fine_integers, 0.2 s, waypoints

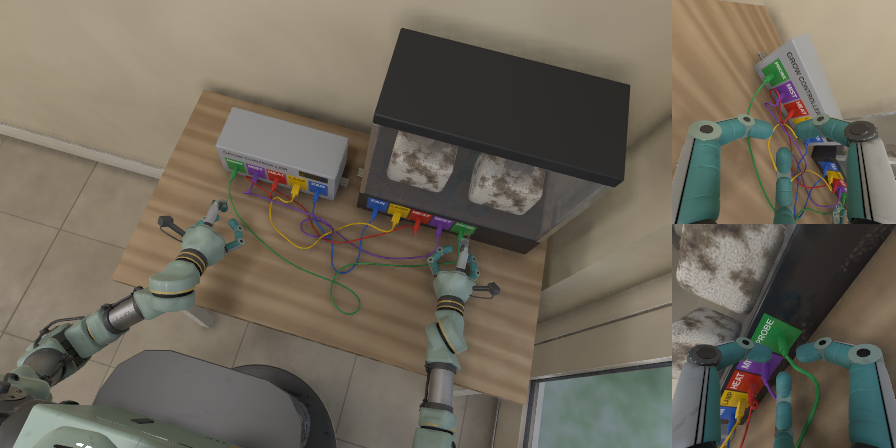R 628 -388 44, 98 1 -19, -19 0 -98, 30, tips 0 -23 133, 20 11 132, -20 11 132. L 515 148 131, 88 0 -47, 47 0 88, 28, tips 0 22 133, 19 -11 132, -20 -11 133. Base. Camera 184 -168 1101, 36 7 -93, 28 -96 4
62800,-38821,4443,-13502,13419,-11105,3035,0,-2313,13253,2047,1131,13215,-2001,1133,13221,51463,14831,13077,15593,15546,9343,2828,0,2161,13250,1922,-1096,13246,-1956,-1149,13267,0,0,0

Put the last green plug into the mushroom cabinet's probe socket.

59157,-38849,6962,-13741,13685,-10886,3022,0,-2373,13258,2077,1186,13187,-2002,1133,13216,51444,14824,13081,15594,15547,9343,2871,0,2161,13249,1965,-1087,13230,-2034,-1141,13284,17,-2,2
